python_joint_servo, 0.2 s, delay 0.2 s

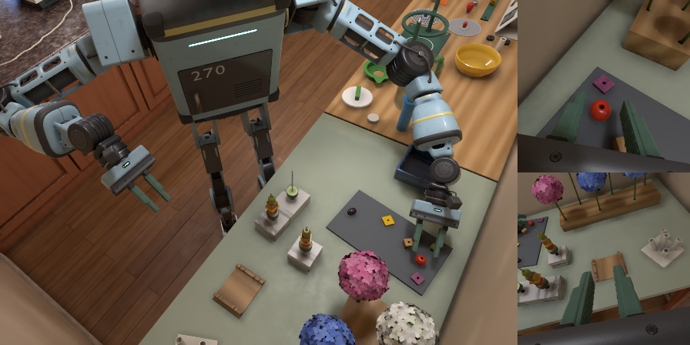R joints 52 77 -36 138 -120 47 28, 449 -242 291, 67 46 -58, 57 -82 0, 24. L joints 72 49 -78 59 138 -25 107, 655 359 57, 66 -49 -56, -60 -80 0, 41. Torso joints 476. Base. Camera 941 -107 972, -59 11 -80, 28 96 -7
right.servo_j([0.901, 1.336, -0.622, 2.404, -2.102, 0.825, 0.491])
right.gripper.move(0.024)
left.servo_j([1.265, 0.850, -1.365, 1.027, 2.404, -0.440, 1.873])
left.gripper.move(0.041)
torso.move(0.476)
base.move(0.000, 0.000, 0.000)

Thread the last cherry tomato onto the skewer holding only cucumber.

left.servo_j([1.210, 0.751, -1.289, 0.880, 2.425, -0.478, 1.771])
